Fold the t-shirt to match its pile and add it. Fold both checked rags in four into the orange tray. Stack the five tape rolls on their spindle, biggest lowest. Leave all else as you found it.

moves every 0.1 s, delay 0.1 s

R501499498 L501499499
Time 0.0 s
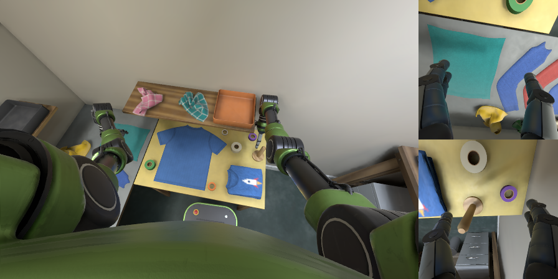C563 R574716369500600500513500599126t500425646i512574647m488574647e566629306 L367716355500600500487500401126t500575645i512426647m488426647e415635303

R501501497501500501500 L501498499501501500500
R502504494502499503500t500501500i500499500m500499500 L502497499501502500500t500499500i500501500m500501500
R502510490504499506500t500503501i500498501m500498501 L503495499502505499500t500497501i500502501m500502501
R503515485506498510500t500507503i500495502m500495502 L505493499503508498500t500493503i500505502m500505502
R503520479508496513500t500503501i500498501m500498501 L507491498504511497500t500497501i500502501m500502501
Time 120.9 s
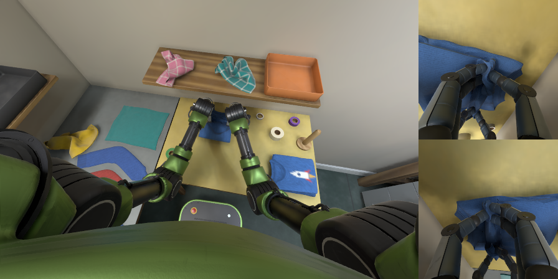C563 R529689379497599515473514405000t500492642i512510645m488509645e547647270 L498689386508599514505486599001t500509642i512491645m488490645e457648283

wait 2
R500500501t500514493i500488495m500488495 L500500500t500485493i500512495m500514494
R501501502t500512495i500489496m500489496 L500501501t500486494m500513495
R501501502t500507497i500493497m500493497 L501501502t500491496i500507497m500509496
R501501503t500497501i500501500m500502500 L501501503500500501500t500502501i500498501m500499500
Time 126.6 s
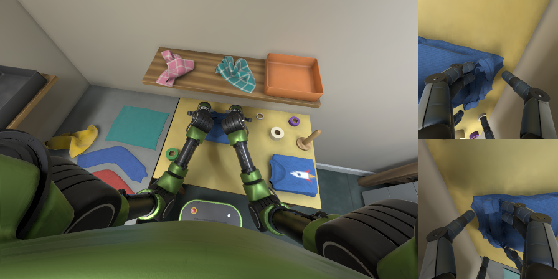C563 R530678372505593537473537411047t500468645i512532646m488532646e549651255 L494679380508588546495454589047t500532645i512468646m488468646e449652262

R503496462493501500500t500501500i500499500 L475497464507490495500t500499500
R503498466493500500500t500503500i500497500m500497500 L476498469506488493500t500496500i500503500m500502500
R502498471493500501500t500501500i500499500m500498500 L478499474506486490500t500499500i500502500
R503499474492500501500t500503500i500497500m500498500 L478500477505485488500t500497500i500502500m500502500
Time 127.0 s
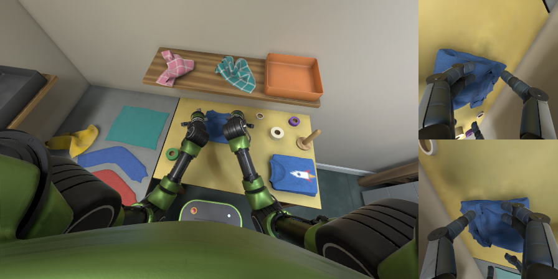C563 R531678361506595530472530409042t500470645i512530646m488530646e551652249 L486678369508584553482449584042t500530645i512470646m488471646e442653250

R503499475492500501500t500501500i500498500 L476500479505484487500t500499500
R504499475492499501500t500503500i500497500m500497500 L474500479505484487500t500497500i500502500m500502500
R504499475493499501500t500501500i500499500m500498500 L471500480505484487500t500499500
R505499474493499501500t500503500i500497500m500497500 L469500479505484487500t500497500i500503500m500502500
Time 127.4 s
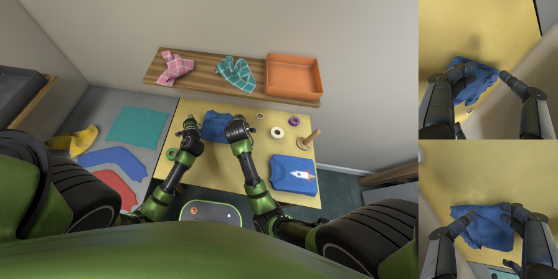C563 R532677352504598521472521406037t500473645i512527646m488527646e552653246 L478678362510579560458449575038t500527645i512472646m488472646e437651241

R505499473493499501500t500501500i500499500 L467500480505484487500t500499500
R505499472492499501500t500503500i500497500m500498500 L466500480505484487500t500497500i500502500m500502500
R505499473493499501500t500499500i500501500m500501500 L465500480505484487500t500500501
R505500474493499501500t500503500i500498500m500498500 L466500481504485488500t500497500i500502500m500502500
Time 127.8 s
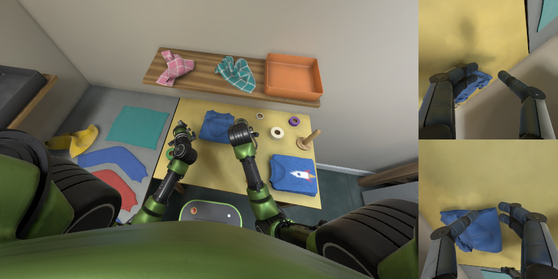C563 R534677344503599514473514405033t500474645i512525646m488525646e554653242 L468678357510575565440452564034t500525645i512474646m488474646e433649231

R505500477494500501500t500499500i500501500m500501500 L470500483504487489500t500501500i500501500
R504499482495500501500t500503500i500497500m500498500 L476500487503490492500
R503500486t500499500i500499500m500499500 L482499490502492494500t500501500
R502499492498500500500m500499500
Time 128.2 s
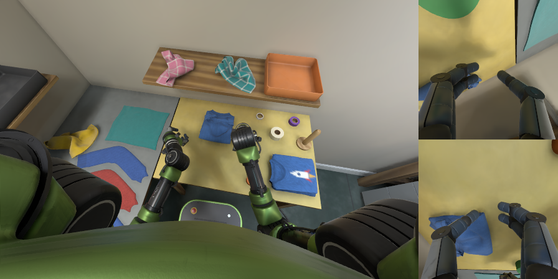C563 R535677337502600508473508404032t500475645i512524646m488525646e555653239 L459678352510571570427458553033t500526645i512476646m488476646e432647224

Ri500501500
hold
L499500499
hold
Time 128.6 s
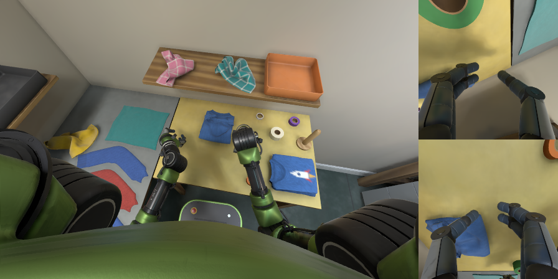C563 R536677336502600506473507404033t500474645i512525646m488524646e555653239 L457678352509571570424459551033t500526645i512476646m488476646e432646224

hold
R500498499 L500498499
R500493499e500493500 L500493499e500493500
R500484499e500484500 L500484499e500484500
R500475500e500476500 L500475499e500476500
R500468499e499472502 L500468499e500472500
